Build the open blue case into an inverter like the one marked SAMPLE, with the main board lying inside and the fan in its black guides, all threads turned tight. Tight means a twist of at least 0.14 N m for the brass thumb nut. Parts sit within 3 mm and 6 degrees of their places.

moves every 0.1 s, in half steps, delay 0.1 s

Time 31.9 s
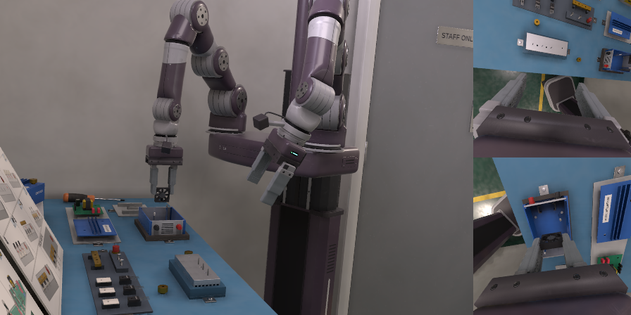C507 R451577616499600501406499466039e462452634 L512552532458590512474476593094e547447567

R522558460e505554447
R512550483
R506528495
hold
hold
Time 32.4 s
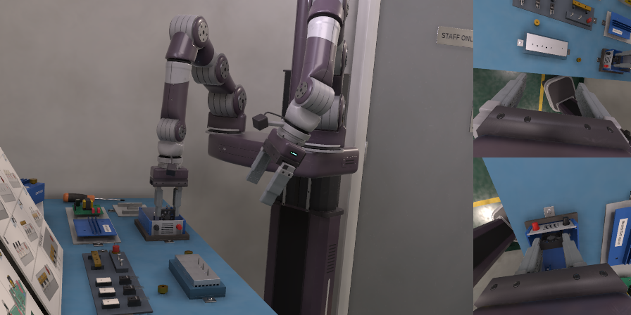C507 R456589608500600500406500466039e464463622 L512552532458590512474476593094e547447568

hold
R498502500498502500500
R496506498
R498508500498500498500
R500508502
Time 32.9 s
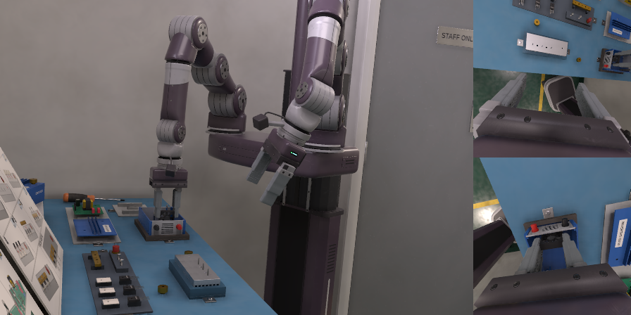C507 R455590607500600499406500467039e463464622 L512552532458590512474475593094e547447567

R500514504
R500522504
R500524502
R500522502
R498514502
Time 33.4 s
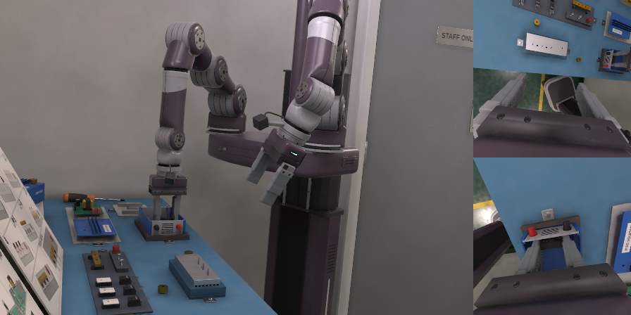C507 R455596607500600499406500467039e462469620 L512552532458590512474475593094e547447568

hold
hold
hold
R500500504500500500510
R500500504500500500508
hold
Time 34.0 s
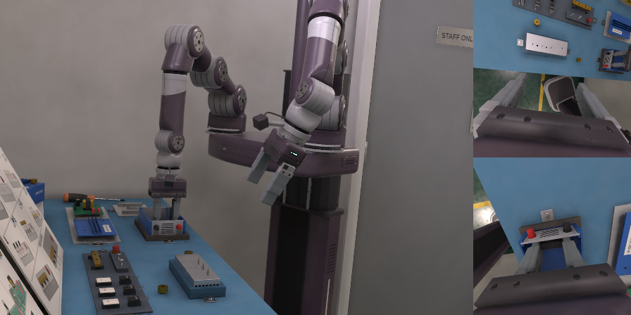C507 R455597607500600499406500466046e461470619 L512552532458590512474475593094e547447567

R500498502
R500494502
R502480504
R500464504
R491450509500492500500
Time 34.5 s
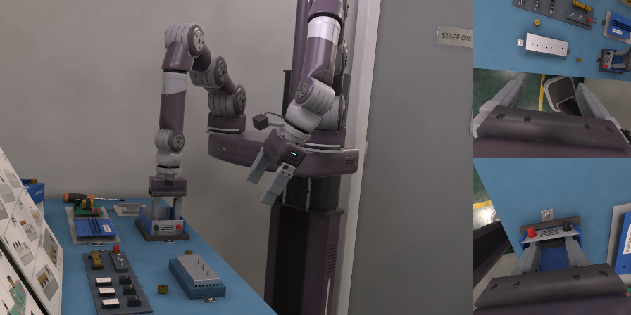C507 R455595607501600499406500466047e461469620 L512552532458590512474475593094e547447567

R480444518500480500500
R463450528500458500500
R449462537500438500500
R444474542500428500500
R444484540502424500500
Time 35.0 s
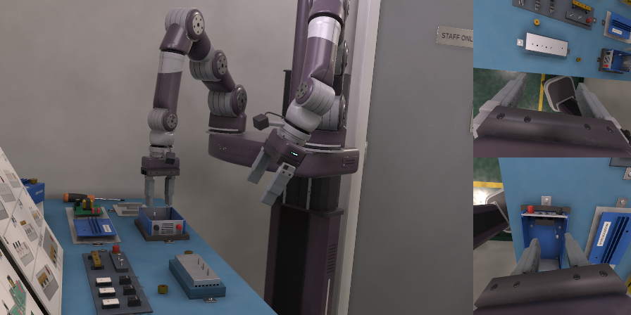C507 R447582612501600498420499440047e459458630 L512552532458590512474475593094e547447567

R446490540502420500500
R450494539500418502500
R449496537500416502500
R449496535500416502500
R451498535500416502500
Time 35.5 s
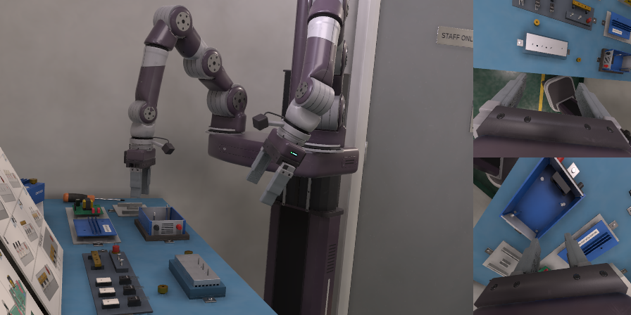C507 R433580622501600499483499401047e450456639 L512552532458590512474475593094e547447567

R451500535500414502500
R451502535500414502500
R451504535500414502500
R451504535500414502500
R449504535500416502500
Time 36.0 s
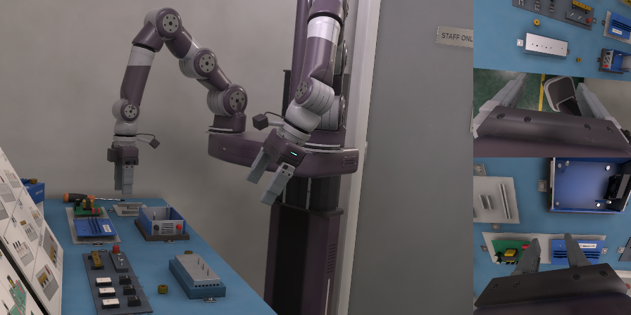C507 R419580632501600500560499420047e442457647 L512552532458590512474475593094e547447567

R449506535500418502500
R449508537500418502500
R446510540500420502500
R444512540500424502500
R442514540500428502500
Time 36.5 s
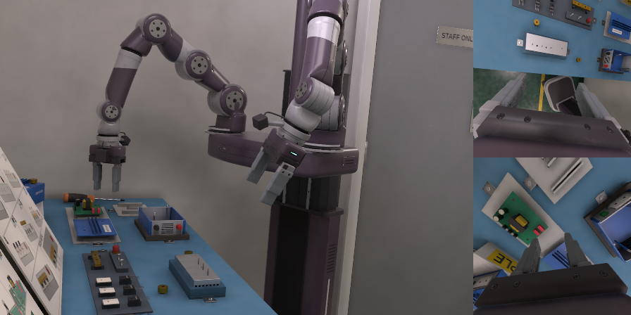C507 R405582641500600500599500486047e434461654 L512552532458590512474475593094e547447567

R440518540500436502500
R451522535500458502500
R466522525500480502500
R483512514
R494502505
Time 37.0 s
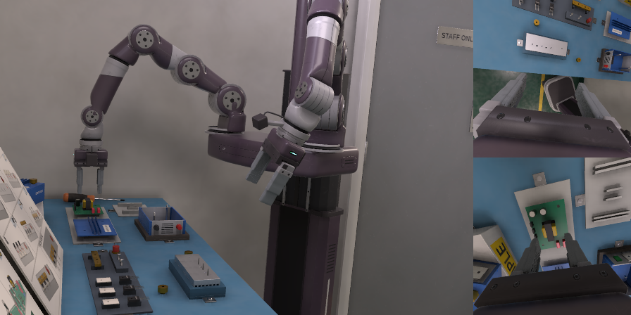C507 R391587651500600500594500533047e426469661 L512552532458590512474476593094e547447568

hold
hold
R502514504 Le497494492
R501528508502498500500
R501530508
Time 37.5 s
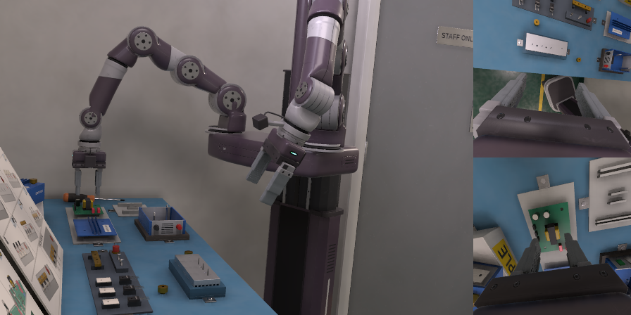C507 R390589652500600500594500533047e424471661 L512552532458590512474475593094e547446567

R502526504
R502522502
R502518502
R502510502
R500502500
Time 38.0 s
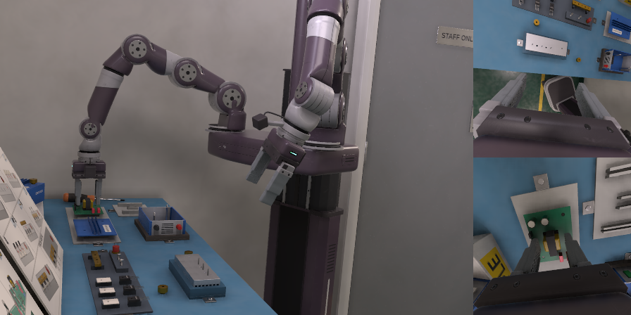C507 R390597652500600501594500534047e421476660 L512552532458590512474476593094e547446567

hold
hold
R502498502500500502460
R502498502500500502460
R502498502500500500463
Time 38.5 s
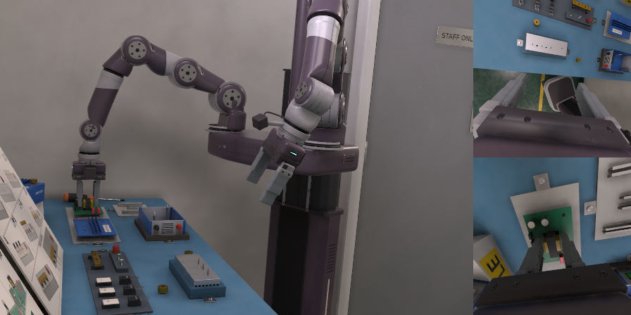C507 R390597652499600501594500534029e421477660 L512552532458590512474476593094e547446567

hold
R502494500500502500500
R508476497500504500500
R518458494500512500500
R537454486500536500500
R554460479500562498500
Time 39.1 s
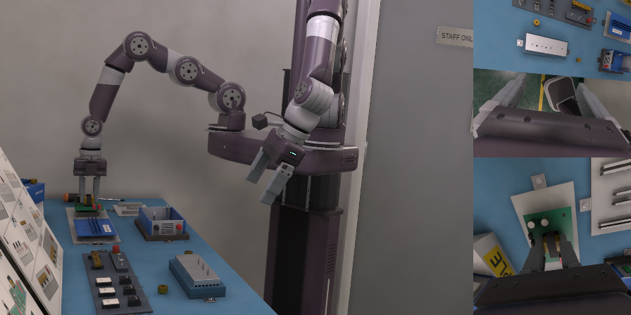C507 R392593652499600501595501530030e423472660 L512552532458590512474476593094e547446567

R560470476500578498500
R558476474500586498500
R556482476498588498500
R554484479498590500500
R552486479500594500500
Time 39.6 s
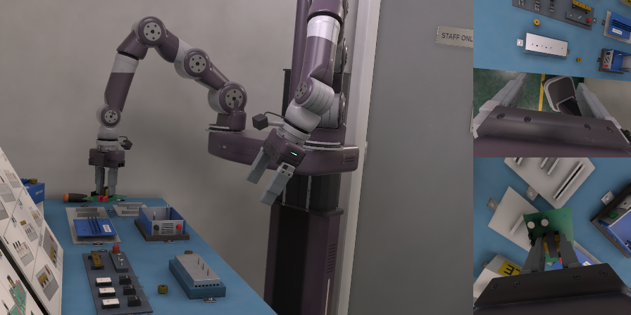C507 R407585645500600500591500459030e432462655 L512552532458590512474475593094e547446567

R552488479500594498500
R550490477498594498500
R550490477498594500500
R550490479500594500500
R550492479500594498500
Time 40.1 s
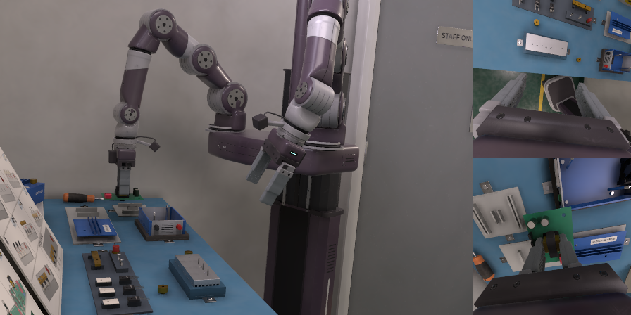C507 R420582638499600500525500403030e439457649 L512552532458590512474476593094e547446567

R552494477500592498500
R552494477498592500500
R554494477498590502500
R556496474500588500500
R560500474500584500500
